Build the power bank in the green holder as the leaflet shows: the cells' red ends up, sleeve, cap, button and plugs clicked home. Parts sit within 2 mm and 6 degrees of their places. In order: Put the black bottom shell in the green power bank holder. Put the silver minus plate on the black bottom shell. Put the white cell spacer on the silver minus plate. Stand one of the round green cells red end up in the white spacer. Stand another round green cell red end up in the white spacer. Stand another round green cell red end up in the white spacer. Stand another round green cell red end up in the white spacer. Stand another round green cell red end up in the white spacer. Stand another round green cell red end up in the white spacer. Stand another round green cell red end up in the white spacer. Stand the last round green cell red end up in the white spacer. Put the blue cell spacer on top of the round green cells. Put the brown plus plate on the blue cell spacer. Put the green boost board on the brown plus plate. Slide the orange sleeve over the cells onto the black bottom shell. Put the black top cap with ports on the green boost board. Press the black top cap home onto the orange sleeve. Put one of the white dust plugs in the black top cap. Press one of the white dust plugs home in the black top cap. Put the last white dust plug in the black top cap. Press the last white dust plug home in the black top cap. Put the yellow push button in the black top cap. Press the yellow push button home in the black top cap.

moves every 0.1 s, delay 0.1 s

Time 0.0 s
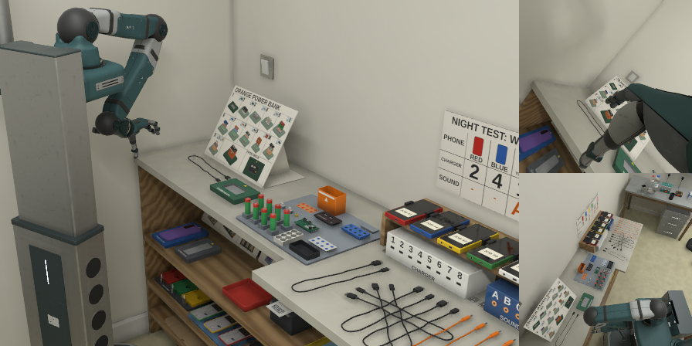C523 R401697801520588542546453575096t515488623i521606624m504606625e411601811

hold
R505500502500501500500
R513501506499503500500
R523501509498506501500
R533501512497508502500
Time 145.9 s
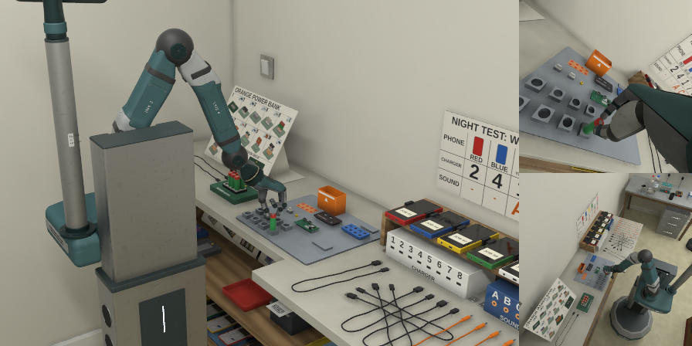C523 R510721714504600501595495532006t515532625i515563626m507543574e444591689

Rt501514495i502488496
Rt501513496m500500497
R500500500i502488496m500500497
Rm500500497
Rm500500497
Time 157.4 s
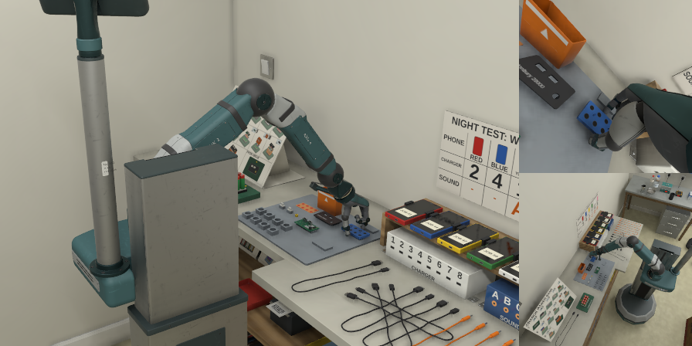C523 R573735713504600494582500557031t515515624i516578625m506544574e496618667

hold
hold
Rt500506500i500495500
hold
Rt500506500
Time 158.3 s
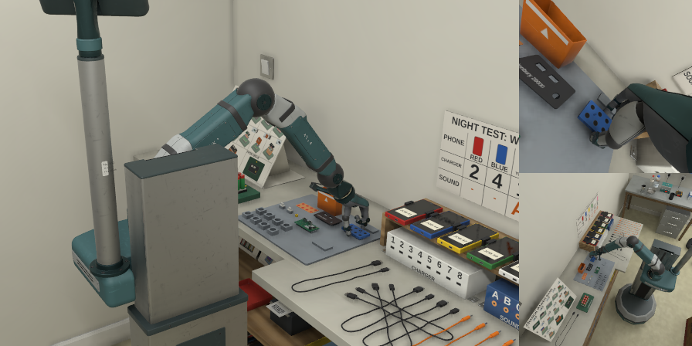C523 R573735713504600494582500557025t515520624i515575625m506544574e496618667

Rm500500497
Rt500512498i501487498m500500497
Rm500500497
Rt501513498m500500497
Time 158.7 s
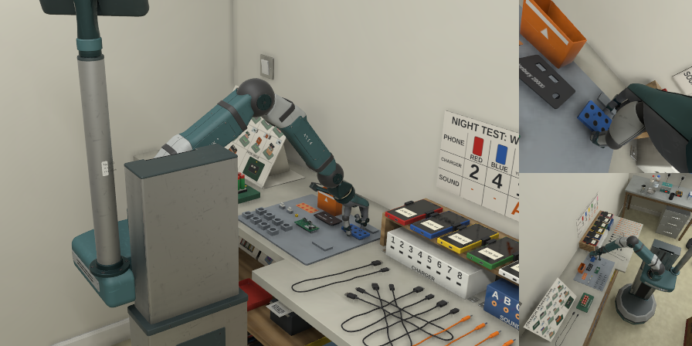C523 R573735713504600494582500557023t515520624i516573625m506544570e497618667

R499499500
R497492498m500500497
R493483496
R481477489m500500497
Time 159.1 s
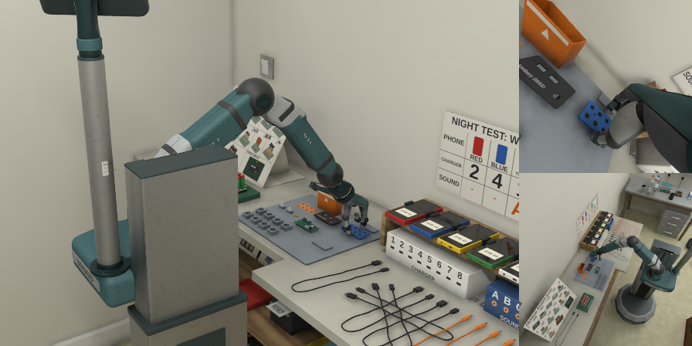C523 R573734713504600494582500557023t515521624i515573625m506544567e496617666

R469475482
R463474478500500500500m500501498
R462474478
R462474478
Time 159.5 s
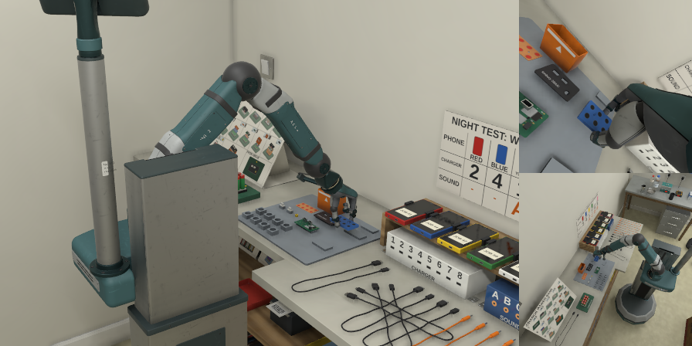C523 R561723706505600494582499557023t515521624i515573625m506544564e486604661

R463474478
R469479481
R477485486
R488492493
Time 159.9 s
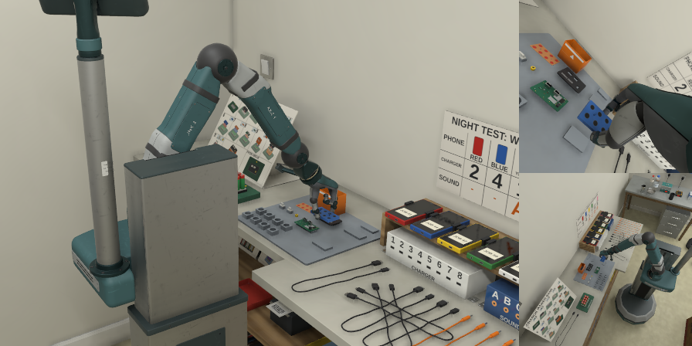C523 R546712697505600495582499557024t515521624i515573625m506545563e473593653

R496497497
hold
hold
hold
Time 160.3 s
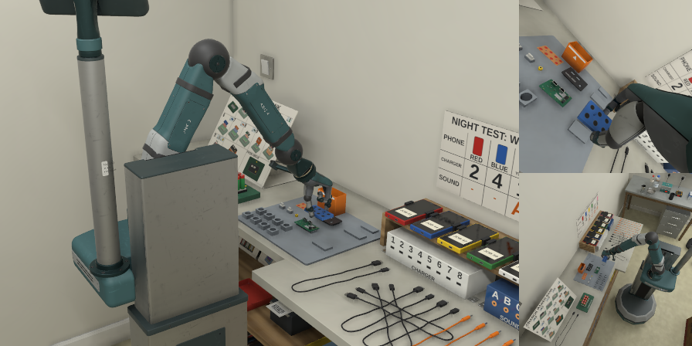C523 R543710695504600494582500557024t515521624i515573625m506545563e469590651

hold
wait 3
B502500500
B508500500
B517500500
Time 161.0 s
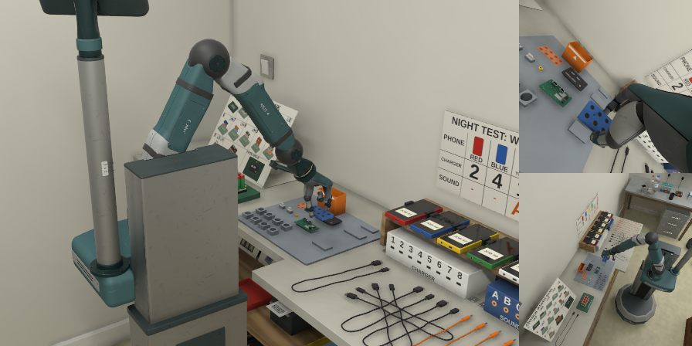C523 R543710695504600494582500557024t515521624i515573625m506545563e469590651

B527500500
R500500501 B536500500
B544500500
B551500500
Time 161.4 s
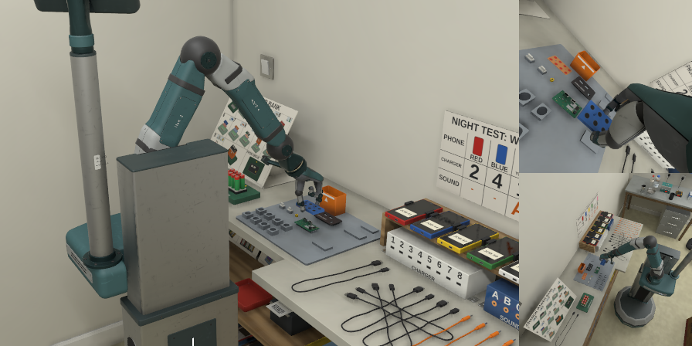C523 R536710707504600494582500557024t515521624i515573625m506545563e463590660

B557500500
B562500500
B565500500
B568500500
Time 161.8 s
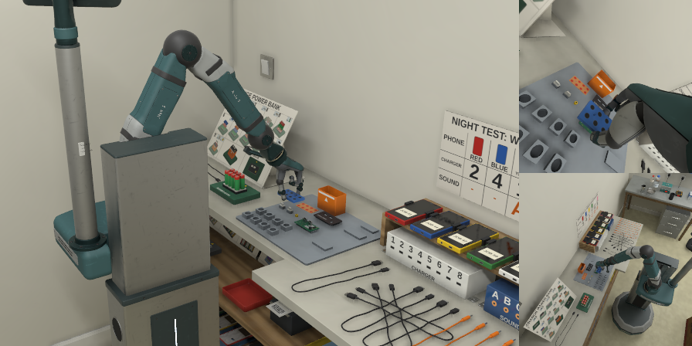C523 R522710728504600494582500557024t515521624i515573625m506545563e450591680

B570500500
B570500500
B569500501
B566500501
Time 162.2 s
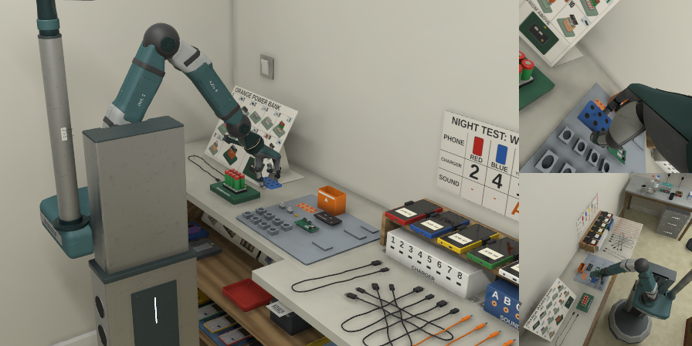C523 R505710753504600494582500557024t515521624i515573625m506545563e433591705

B563500500
B558500500
B551500500
B544500500
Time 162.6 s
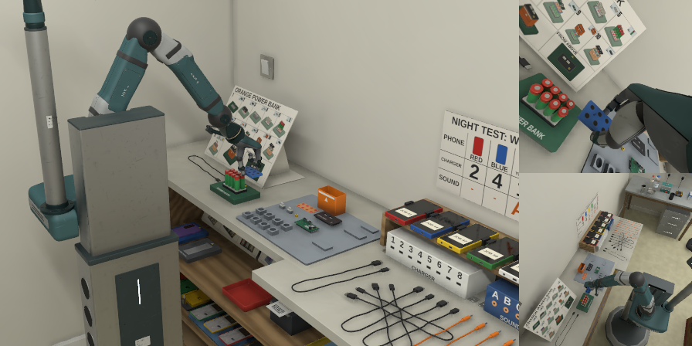C523 R492710773504600494582500557024t515521624i515573625m506545563e418591728

B536500500
B528500500
B519500500
B510500500
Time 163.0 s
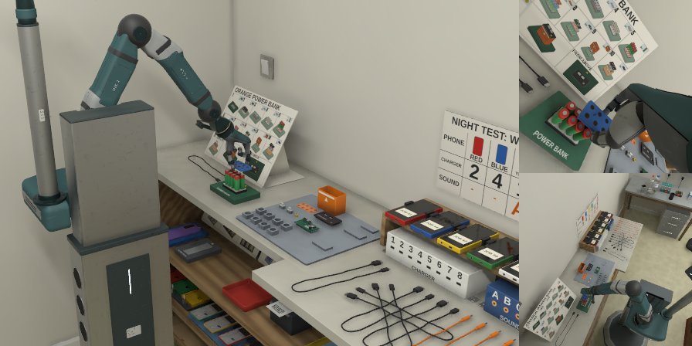C523 R482710787504600494582500557024t515521624i515573625m506545563e409591742

hold
hold
hold
hold
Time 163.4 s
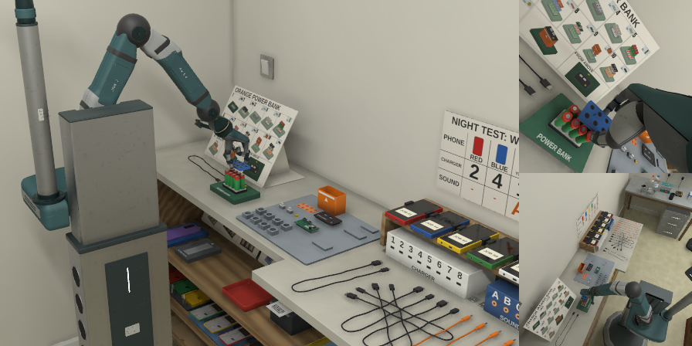C523 R482710788504600494582500557024t515521624i515573625m506545563e408591744

R495504505
R490509509501499501500
R491513508501499501500
R494514505
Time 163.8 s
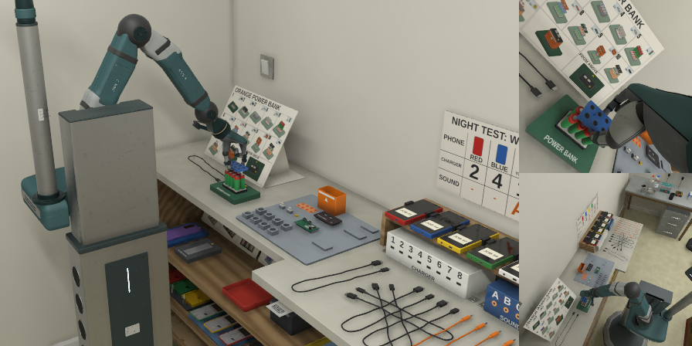C523 R479712790504600495582500558024t515521624i515573625m506545563e408591745

R497510502
hold
hold
hold
hold
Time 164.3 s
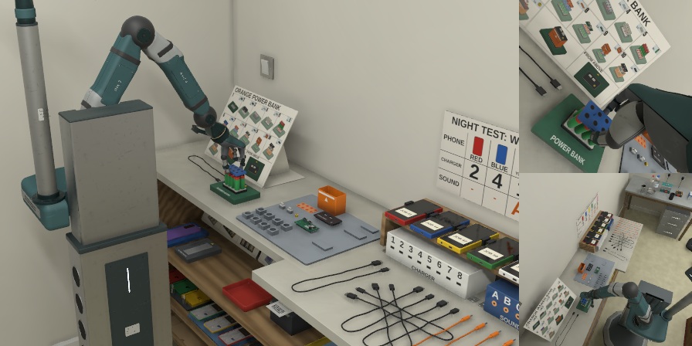C523 R478716791503600495581500558024t515521624i515573625m506545563e410592747

R500500501
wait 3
R499503500
R499506501
R499507501
R500506500
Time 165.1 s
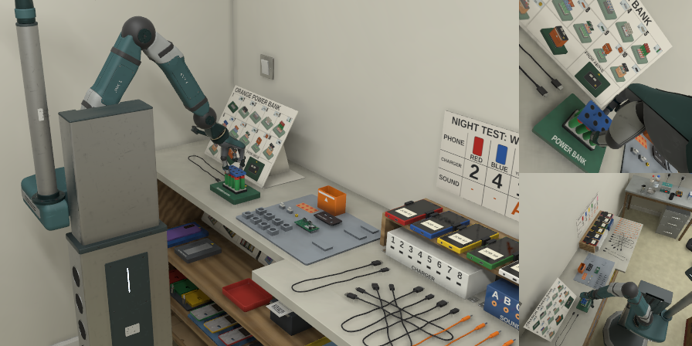C523 R478718792503600495581500558024t515521624i515573625m506545563e411593748

R500504500
hold
hold
Rt500509498i501491498m500500499
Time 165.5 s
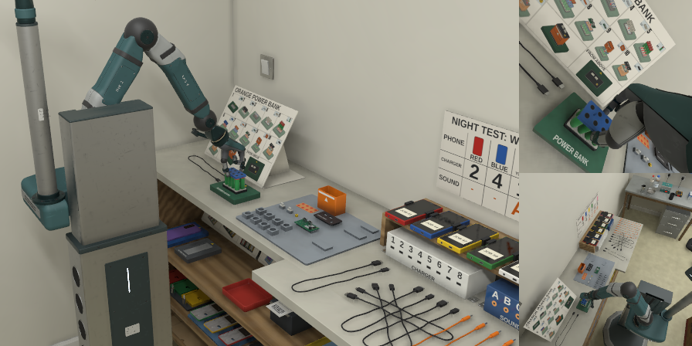C523 R478719792503600495581500558024t515521624i515573625m506545563e412594748

Rt500503500i500497500m500500499
Rt500499500i500501500m500500501
Rt500497500i500503500m500500501
Rt500497500i500503500
hold
Rt500498500m500499502
Rm500499505
